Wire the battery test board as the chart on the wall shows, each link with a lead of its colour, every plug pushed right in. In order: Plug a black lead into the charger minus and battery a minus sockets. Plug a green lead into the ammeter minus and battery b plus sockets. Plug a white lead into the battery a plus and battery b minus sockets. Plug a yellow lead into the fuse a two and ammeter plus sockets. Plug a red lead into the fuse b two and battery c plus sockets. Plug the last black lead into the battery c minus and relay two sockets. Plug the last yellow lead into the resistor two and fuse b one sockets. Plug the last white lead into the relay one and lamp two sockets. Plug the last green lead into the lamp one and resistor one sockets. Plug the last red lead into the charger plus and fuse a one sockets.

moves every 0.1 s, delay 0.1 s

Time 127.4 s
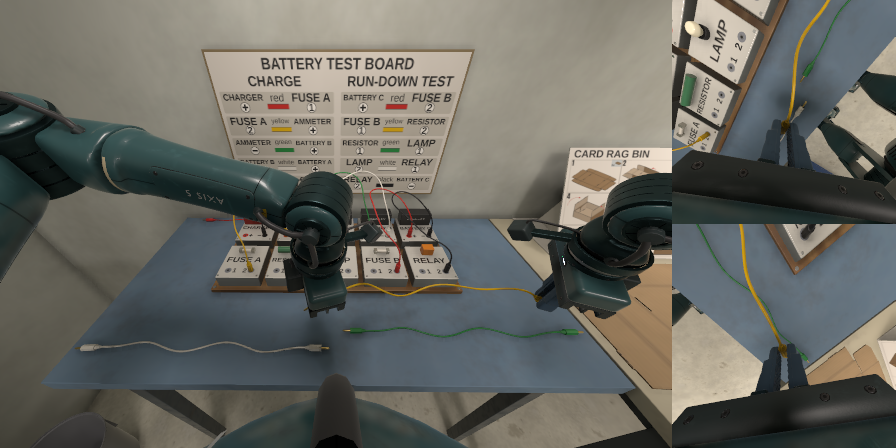C538 R589584306514597517541478588011e636540245 L493585307494599515531516406011e424518306 E500538

R455494518509509515500 L481495518506493484500
R455496518509508515500 L481496518506493485500
R454498519509508515500 L482498518506493485500
R453501519509509515500 L483501518507494484500
R453504518509509515500 L484504518507494484500
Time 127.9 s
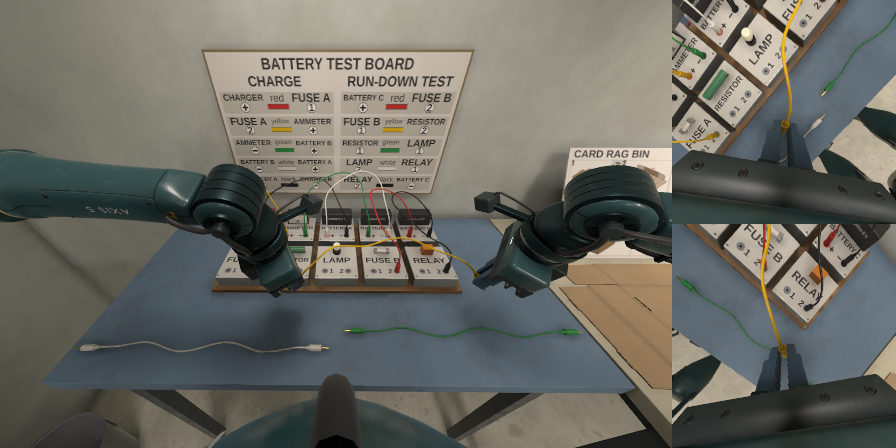C538 R565582316491594532561479577011e633540258 L483583316519594527546515413011e399524295 E500538

R452506518509509515500 L485506517507494485500
R451507519510509515500 L486508517506494485500
R452508519510509515500e485492531 L487508518506494484500
R455509519509508515500 L490509519506493485500
R461509521509508514500 L495510520507493485500
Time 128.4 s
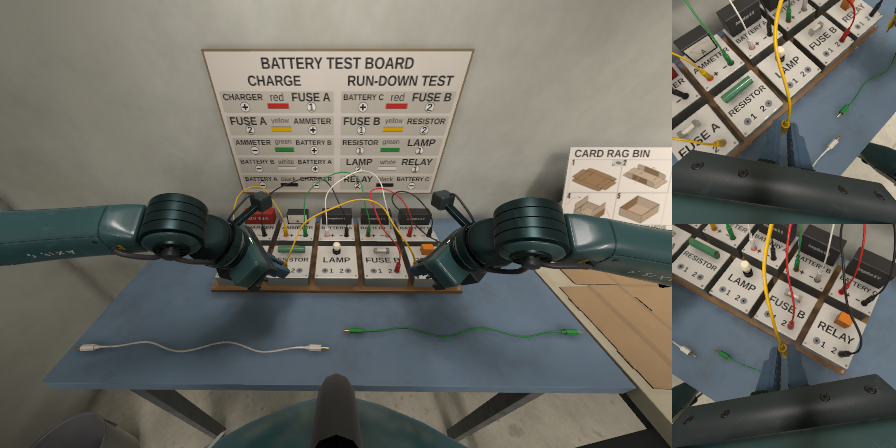C538 R540585326474582550577486563011e626542273 L475586326541581541559510420011e382535280 E500538

R469512522508508513500 L503511522506494486500e494513493
R476513523508507512500 L508513523505495487500
R483512521506506511500 L511512520505496489500
R489511518505505509500 L511511517504497491500
R493508514504504506500 L509508513503497494500
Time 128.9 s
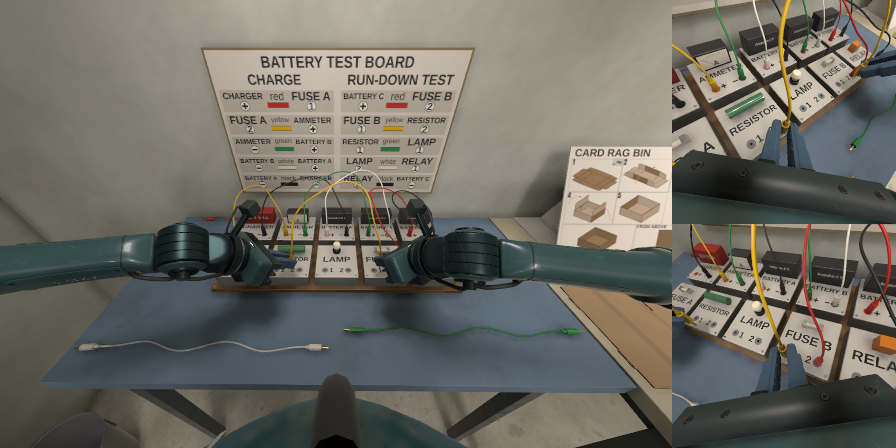C538 R525591337464568563586498552011e618549284 L478592337554566553568502427011e380543277 E500538

R496505509503503504500 L506505508502498496500
R498502504 L502502504
hold
hold
R500500500
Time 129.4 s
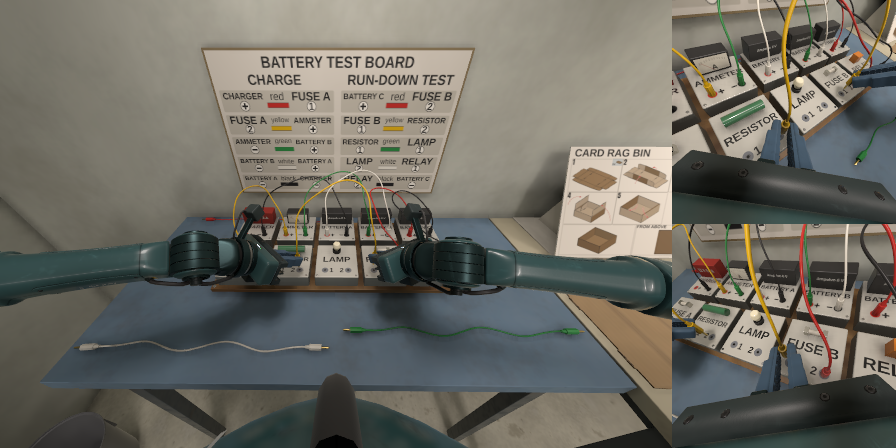C538 R524592340463564567587500548011e616554285 L480594340556562555570500428011e381547279 E500538

hold
hold
hold
hold
hold
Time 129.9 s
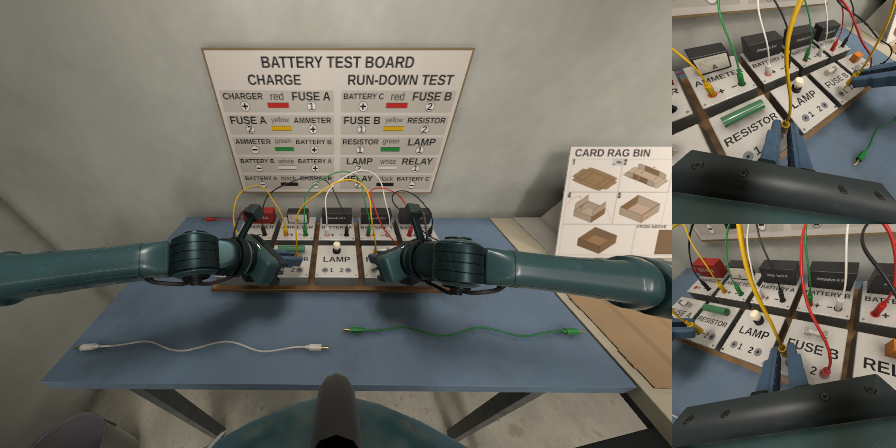C538 R524592340463564567587500549011e616554285 L480594340556562555570501428011e381547279 E500538

R501502499 L500501501500500499500
R502504498501500500500 L500502501
R502505497501500501500 L500503501500500499500
R501505498 L500503501500500499500
R501506499 L500504500
R501507500 L500506500
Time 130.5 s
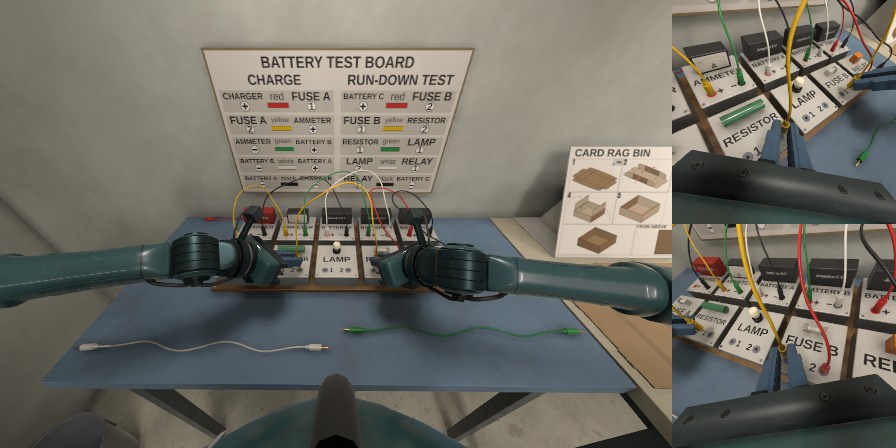C538 R524594339462563567587501549011e617555283 L480595341557561555570499428011e381548279 E500538

R500510500 L500510500
R500513499e499504499 L500513500
R500514499e499504499 L500514499
R500516499e500505499 L500515499500500500500
R500516499 L500515500
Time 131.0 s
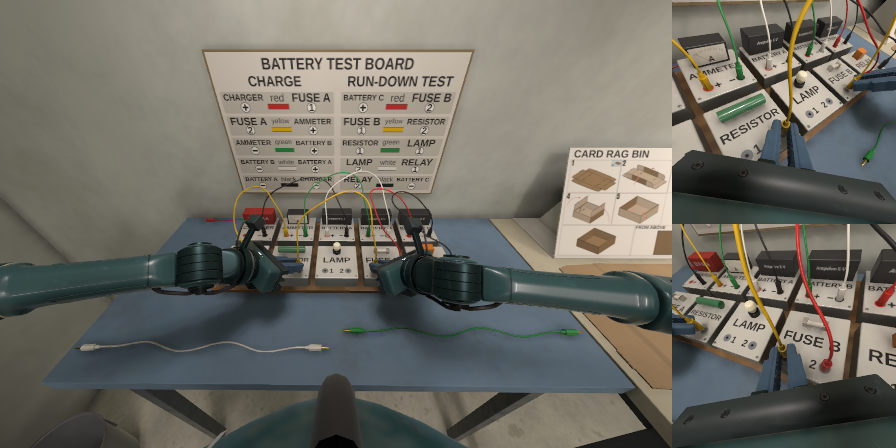C538 R524599339462562568587500549010e617558283 L480600341557560556570500428011e382551279 E500538

R500518499 L500518500
R500515499
R500514499 L500513500
R500508499 L500507500
R500503500 L500502500
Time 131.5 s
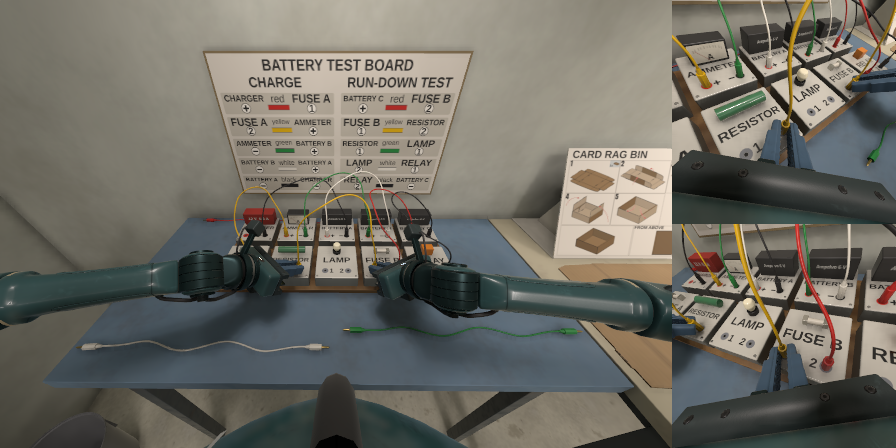C538 R524601340461560570587500548011e617559283 L480601342558558557570500428011e381553279 E500538

R500502500 L500501500
hold
hold
R500500500500500500500
hold
